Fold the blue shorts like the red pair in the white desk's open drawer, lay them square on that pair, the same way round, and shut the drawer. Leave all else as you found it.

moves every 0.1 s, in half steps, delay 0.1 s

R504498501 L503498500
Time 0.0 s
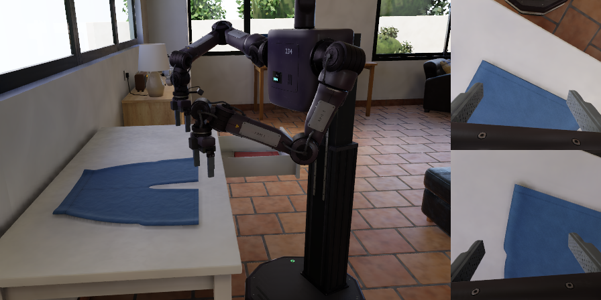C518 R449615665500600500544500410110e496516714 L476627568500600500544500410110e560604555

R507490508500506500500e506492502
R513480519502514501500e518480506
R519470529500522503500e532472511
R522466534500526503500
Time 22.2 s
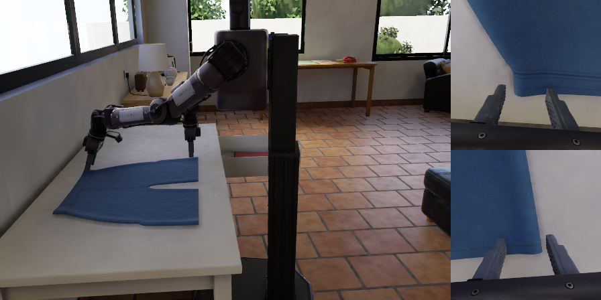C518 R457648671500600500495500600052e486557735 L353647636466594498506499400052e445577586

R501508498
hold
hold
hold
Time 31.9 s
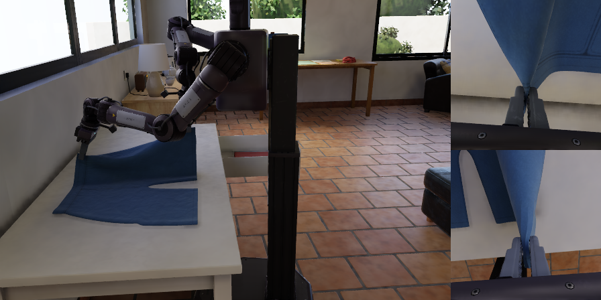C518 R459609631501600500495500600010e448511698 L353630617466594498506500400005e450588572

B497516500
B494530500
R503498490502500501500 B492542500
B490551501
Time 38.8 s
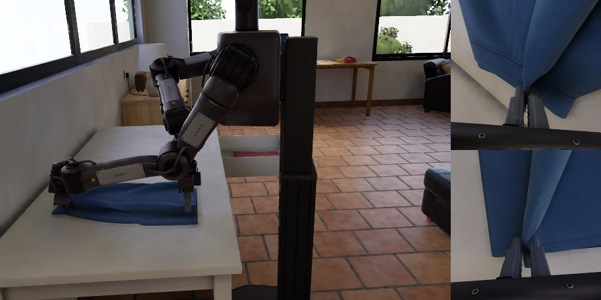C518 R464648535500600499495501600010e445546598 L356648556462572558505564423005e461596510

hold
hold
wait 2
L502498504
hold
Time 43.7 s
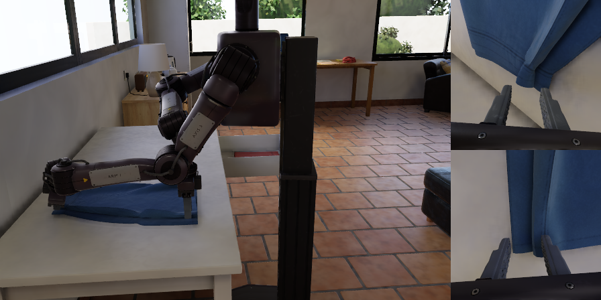C518 R466646526500600500495500600040e450561595 L357642544462572559505565424037e460596501

L502498501
hold
hold
R503496502 L503494500
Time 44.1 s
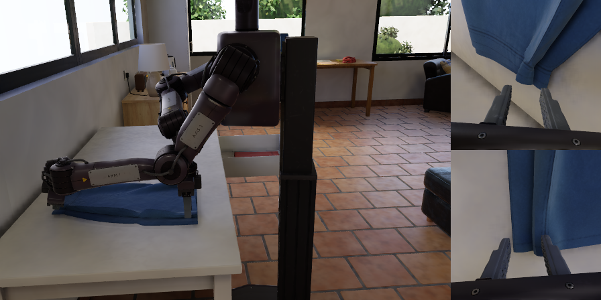C518 R465646526500600500495500600040e450561595 L357642544463572559505565424037e460595501

R504492505e494486501 L503492500
R504488505e492478501 L501490498
R502488507e492480501 L501488498
R503488510e491480506 L502488497
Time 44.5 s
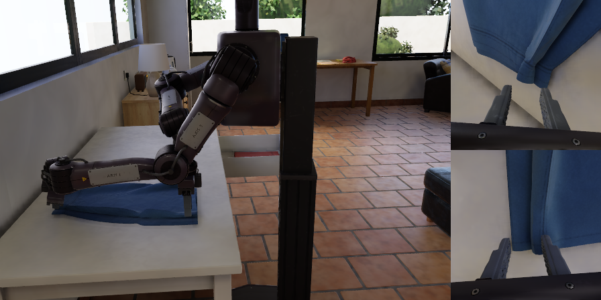C518 R466644527500600500495500600040e449558595 L357640543462572559505565424037e459595501

R502486511e492480504 L502490497
R501486513e491478508 L501488498
R499486514e490476510 L503488500
R498486516e491478513 L503488500
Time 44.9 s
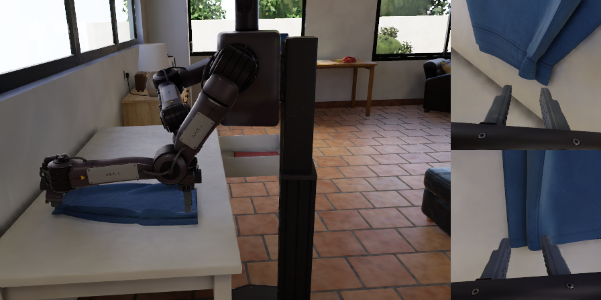C518 R466642529500600500495500600040e447553597 L356638543463572559505565424037e459595501

R497486518e491478513 L504488498
R495486521e491478516 L504488498
R493486522e490476520 L504488498
R493484522e491468516 L504488498
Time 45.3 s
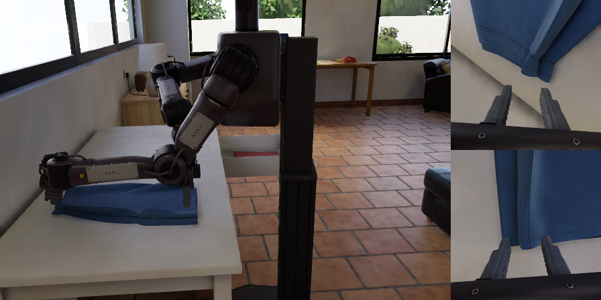C518 R464639533500600500495500600040e445548600 L357636542463572559505565424037e459595501

R492484524e491462516 L504488498
R490484527500504500500e492470521 L506488499496504502500
R489484532500510500500e491470528 L506488499492510504503
R483482540500516500500e492468538 L507486498489516505500
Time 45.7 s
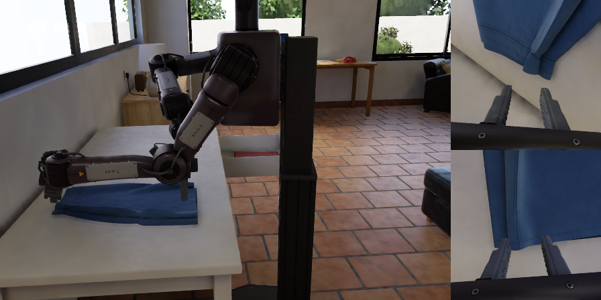C518 R462636538500600500497500600040e443541605 L357634541463573558502563422037e458595500

R476480549500518500503e492458544 L510486497488520503500
R472480559500520500500e493458557 L511486498486520505500
R469478566500520500500 L511486498486520505505
R466478574500520500500 L511486498486520505500
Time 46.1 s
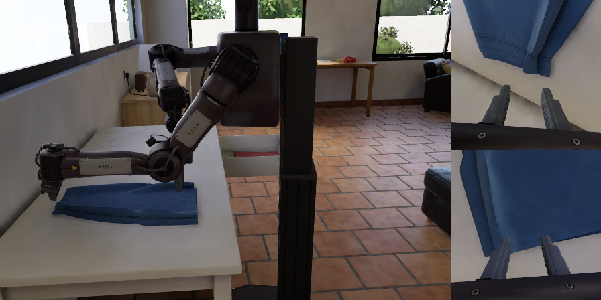C518 R455631551500600500513500599043e442532617 L359631540469577556487554417042e455591499

R464480576500518500500 L513488499486520505500
R462484576500518500500 L513488499486520505500
R460486575500520500500 L513490499485520504500
R462488572500520500500 L514492501485520504500
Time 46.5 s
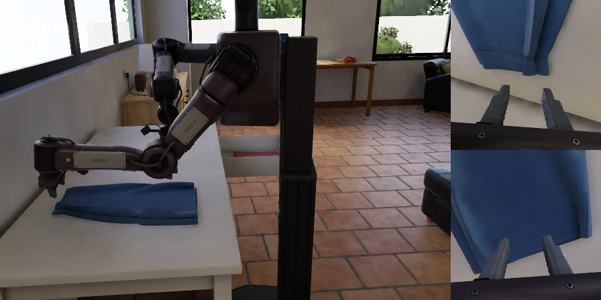C518 R447628566500600500526500597043e444529635 L361629540474581552474546415042e452588497

R465492568502520501503 L514492501486520505504
R464496563502524501500 L513494502486524505500
R462498559500528500504e520492547 L511494505488528506505e473470475
R455498554500530500500 L512498507488532506500e471460459
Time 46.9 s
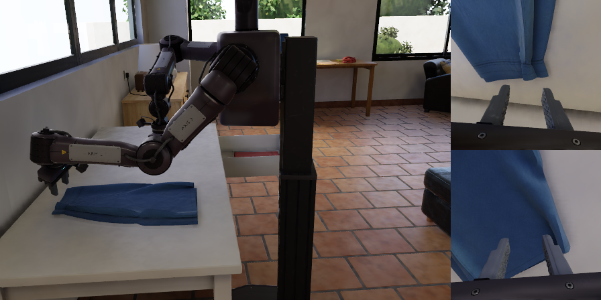C518 R439626580500600500542500591043e449527648 L363628541479586547458536417042e448585495

R451500550500532500506 L514500505486532505506e471456461
R446500550500532500500 L516498509486532505500e473458473
R443500547500532500500 L516498509488530506500e475462484
R442500542502532501500 L515498511488530506500e476462492
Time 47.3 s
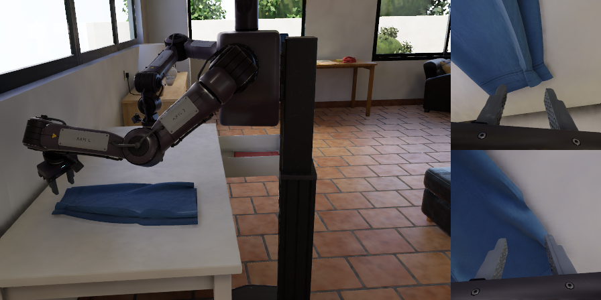C518 R427626591500600499563500578049e453527654 L366628542486589543437525427048e443577488

R443502537502532501500 L515498513488530506500e474462498
R443502530500530500500 L515498513486532505500e476464505
R446500523500530500503 L515498513486532505503e478466509
R451500516499530502500 L515496513488530506500e480470510
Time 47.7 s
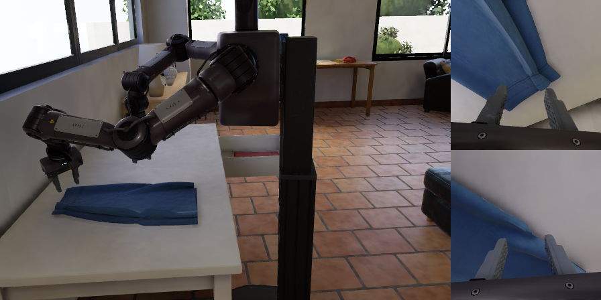C518 R414627599500600500579500561049e452528654 L368629545492593536420516441048e439570487

R458502509499530502500 L513498512489528505500e482470511
R463502503498528499500 L513498512490528503500e481468516
R466502500497526498500 L514498515492526501500e480466520
R467502498494526498500 L514500515492526501500e482470524
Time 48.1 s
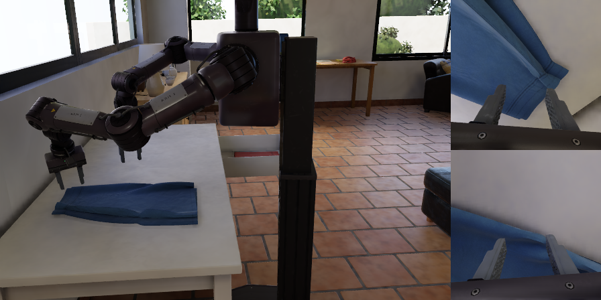C518 R404628600501600499591500542052e450530651 L370629548496595530409509459051e435564489

R467502498494526498500 L514500515492526501500e485474527
R466502495495524496500 L514500515493524500500e486474529
R468502494497524498500 L513500517494524501500e485474531
R470504493496524499500 L513502517494522501500e486476532
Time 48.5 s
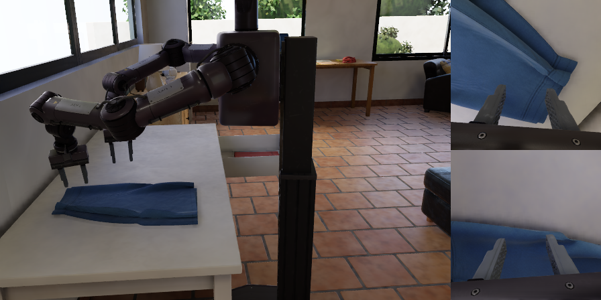C518 R396628600503600494597499524052e448533647 L373629551501597525403507477051e432559493

R470504493494522498500 L513502517493522500500e490478537
R472504491494522498500 L513502517492522501500e490480537
R472502491497522498500 L513500517493522502500e490482535
R473504490497520498500 L513502517494520501500e493484537
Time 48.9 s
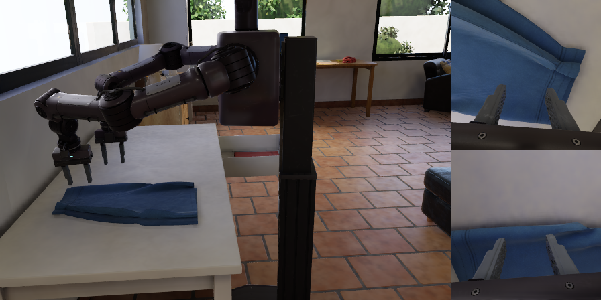C518 R389630598503599490600497506052e446536641 L375630555504598519400505494051e430555499

R474504488496520499500 L511502515494520501500e494486542
R477502488496520499500 L511502515494520501500e495484541
R477502488497518498500 L511500515494518501500
R486502492497512498500 L509500512497512500500
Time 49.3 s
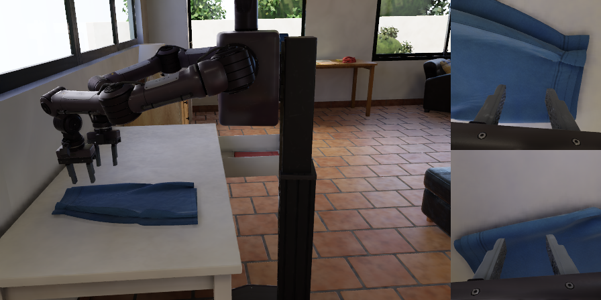C518 R383631595503599487600496491052e444538635 L376631559506599514400505509051e430552505

hold
R503498500
hold
hold
hold
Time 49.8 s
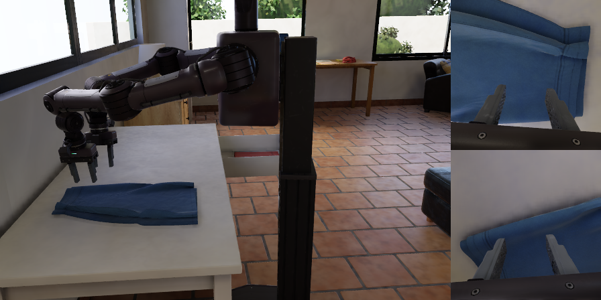C518 R381631595504599485599495488052e444539634 L377631560506599513401505512051e430552506

hold
R506498499 L507500498
hold
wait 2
R503498500500502500500 L504498498 B501499502
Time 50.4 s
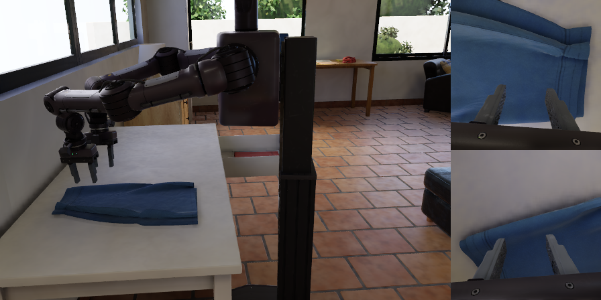C518 R381631594504599485599495488052e444539634 L377631560506599513401505512051e430552506

B507494509
B517485521
B528477532
L496502505498500499500 B534472539
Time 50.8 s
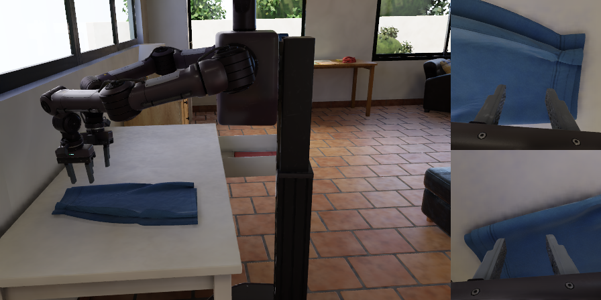C518 R374630592504599486600495493052e434539635 L372631557505599514400504506051e427552507

R498504506500500500500 B536471541
B533473539
B526479532
B516487520
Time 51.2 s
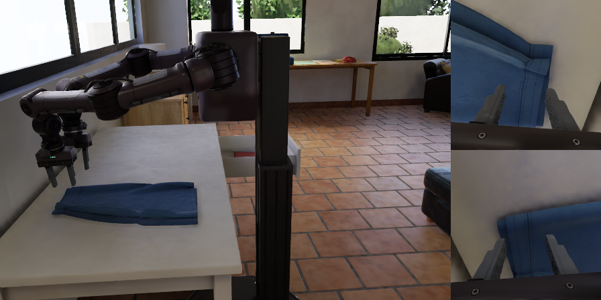C518 R357632588506599486600494504052e413539637 L358632553505599514400505495051e420552509

hold
hold
hold
hold
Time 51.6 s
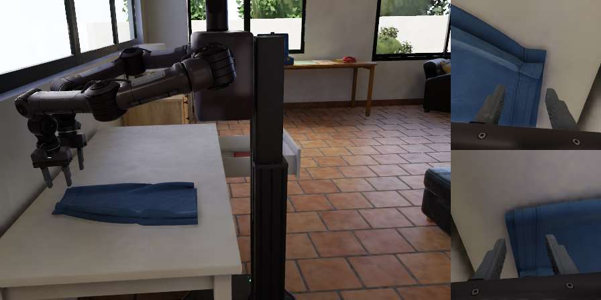C518 R357630586506599486600495506052e410538638 L359631551504599514400505494051e420552508

hold
L500502503
hold
hold
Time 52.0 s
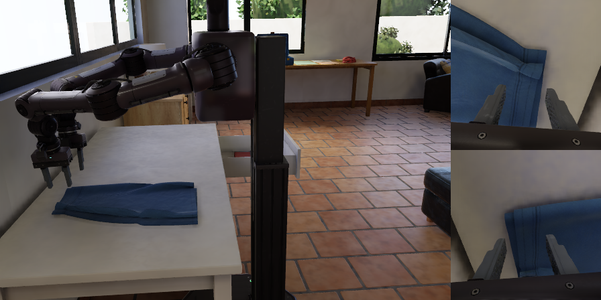C518 R356631587506599486600495506052e410539637 L358631552504599514400505494051e420552509

R506496502
hold
R503500500
R500504497 L500504500
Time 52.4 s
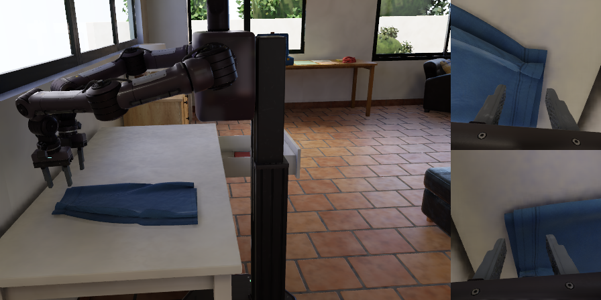C518 R356631587506599486600495506052e410539637 L358631552504599514400505494051e420552509

R497508498500500497503 L498508499501500498503
R495512496 L498510499501500496500
R495514496501500496500 L500512497
R497518498 L501514498500500497500
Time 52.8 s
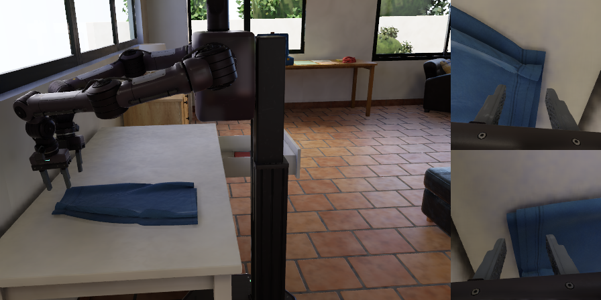C518 R354634586508599486600492506055e410541630 L357634552506599514400507494051e419551514

R498516496500500497500 L506520499501500496505
R501518498501498496500 L509524502500500493500
R503520500 L504518501500500497500
R504518501 L500510500
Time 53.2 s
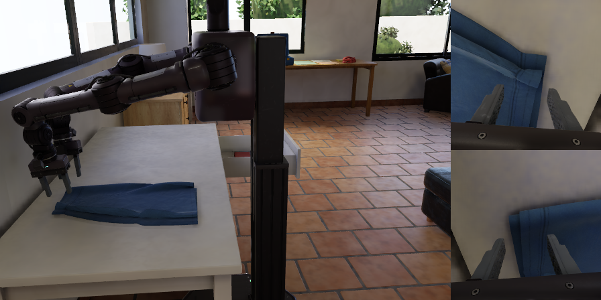C518 R353638585511598487599490507055e412545620 L356639552510598515401511494056e419550528

R508520503e511524468 L506514495e505504524
R509520502 L511518495e505500516
R507518500 L512518497e504502508
R510524503 L517526497
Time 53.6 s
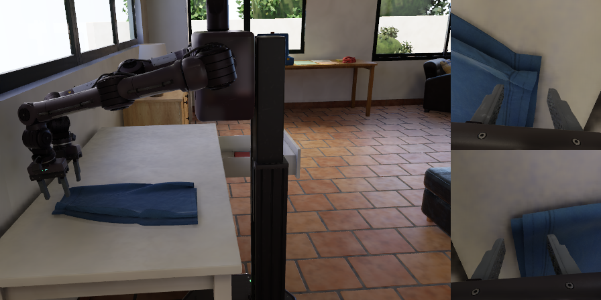C518 R352644585511598487599489506055e414549615 L356643552509599514401510494056e420551531

R508516503 L510520497
R510514503 L510516497
R508512503 L510512500
hold
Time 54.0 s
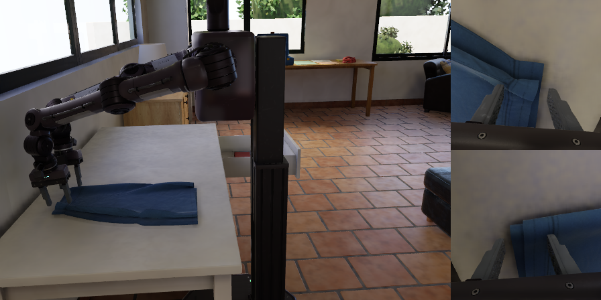C518 R352648585511599487599490506055e415552613 L355648552510599514401511494056e420553532

hold
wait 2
R509498502 L510498497
R509500502 L511500498
R512504501 L510502500
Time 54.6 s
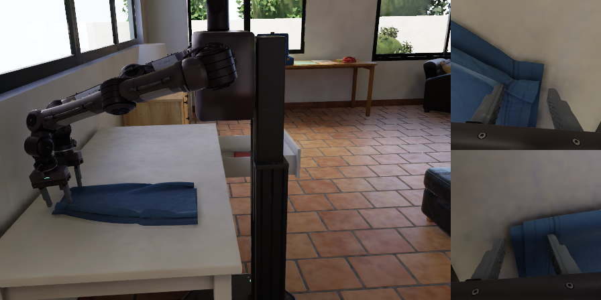C518 R352648585511599487599490506055e415553612 L356648551509599514401510494056e420554532

R512504501 L510502500
R509502502 L512502501
R509502502 L510502500
R509502502 L510502500
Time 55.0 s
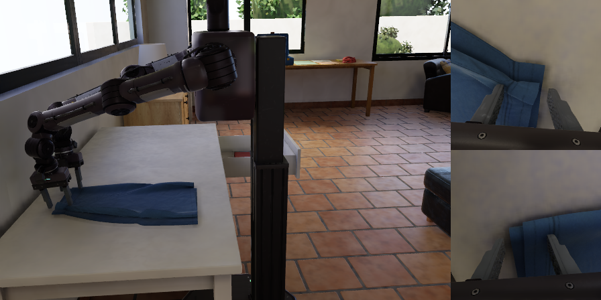C518 R353649585511599487599490506055e416554612 L356650552510599514401510494056e421554533

R509502502 L510502500
R509502502 L510502500
R509504502 L510502500
R509504502 L508502499
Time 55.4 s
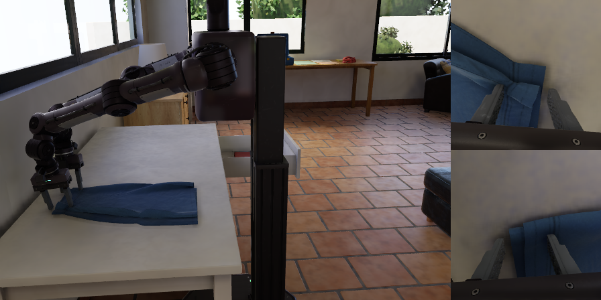C518 R353651584511599487599490506055e416554612 L356651552510599514401510494056e421555533

R509502502 L508500499
R509502502
R509504502 L508500499
R509504502
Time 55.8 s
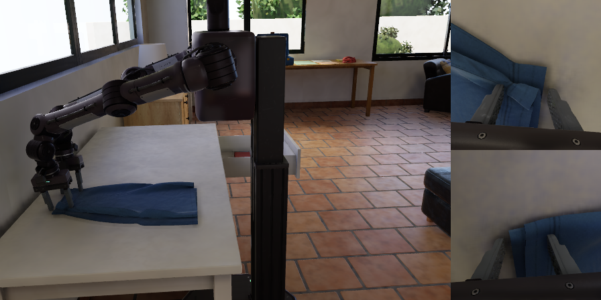C518 R353652584511599487599490506055e417555611 L356651552510599514401511494057e421555533

R510504500500500500503 L508500499
R509504502500500500503
R509504502498500499503 L507502500
R509504502498500499503
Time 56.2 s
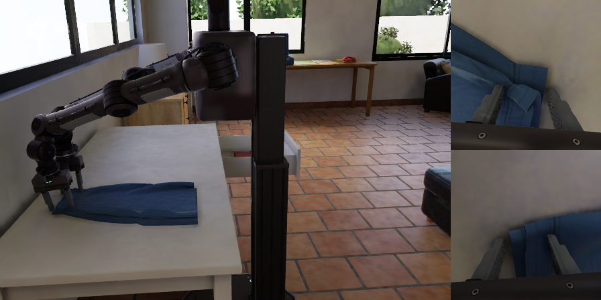C518 R353652584511599487599490506055e417556611 L356652552510599514401510494056e421556533

hold
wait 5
L506502499
R507502500 L506504499
L506506499
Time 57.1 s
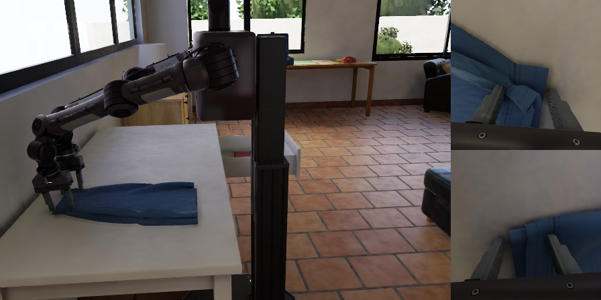C518 R353652584511599487599490506056e417556611 L357652552509599514401510494056e421556533

hold
L507504500
R507504500
L506502499
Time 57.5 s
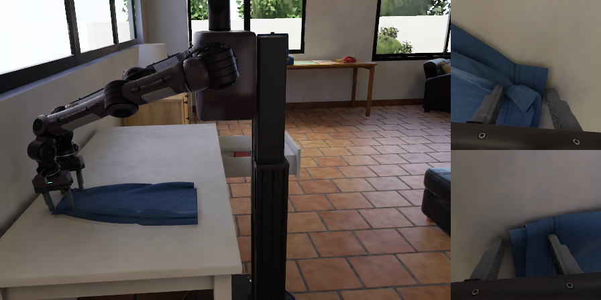C518 R353652584511599487599490506057e417556611 L356652552509599514401510493056e421556533

R507506500500500500496 L506502499501500498496
R507504500
L506504499
hold
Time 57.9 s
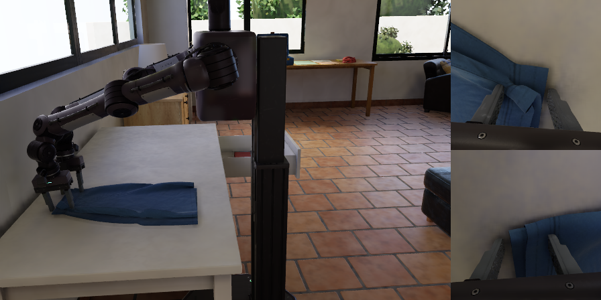C518 R353652584510599487599490506053e417556611 L356652552510598514401511493056e421556533

R507504500500500497496 L508504499500502500494
R509504502 L510502500
R513502502500498500494 L513502499501500498495
R514502501 L514502501
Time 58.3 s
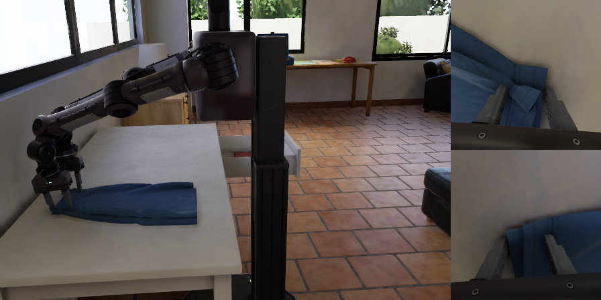C518 R353652584511599487599490506044e417555611 L356652552509599514401510494044e421556533

R516502502500500500496 L517502500500500500495
R516502502
R514502501498500499496 L517500500500500500496
R516502502 L517502500
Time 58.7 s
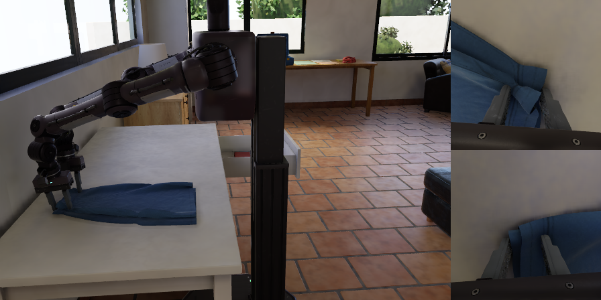C518 R354652584511599487599490506035e416555612 L357652552509599514401510494035e421556532

R513504502500500500496 L516504499501500498496
R513504502 L516502499
R513504502500500500496 L516502499500500500495
R513504502 L516502499
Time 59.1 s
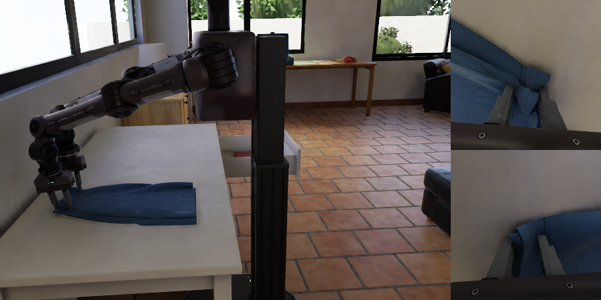C518 R355652584511598487599489506028e416555613 L358652553510598515401511494027e421556530

R513504502500500500496 L514504498500500500496
R516504502 L516504499
R513506502499500502495 L516504499500500500495
R513504502 L516502499
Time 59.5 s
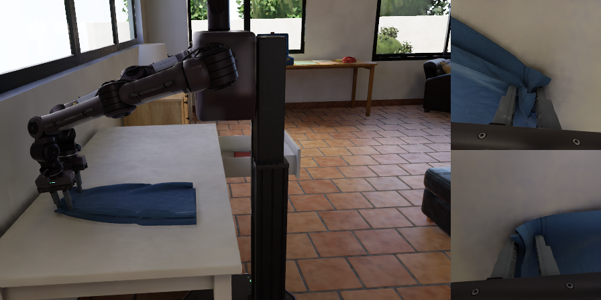C518 R356652584511598487599489506020e415554617 L359652553510598515401511494020e420555526

R515506503500500500495 L514504498500500500495
R515504503 L514504498
R513504502500500500494 L514504498500500500494
R513504502 L516504499
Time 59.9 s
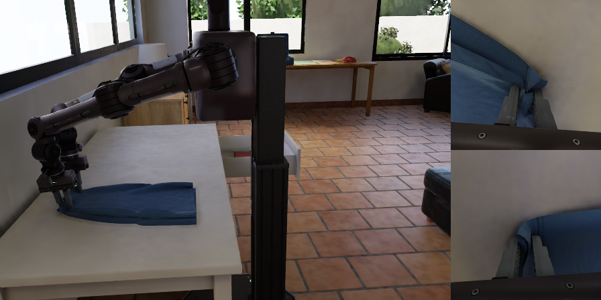C518 R357652584511598486599490506012e414553620 L360652553509598515401510494014e420555521

R512504504500500500496 L514504498498500499493
R512504504 L514502498
R512504504 L514504498500500500494
R512504504 L512504497500500500494
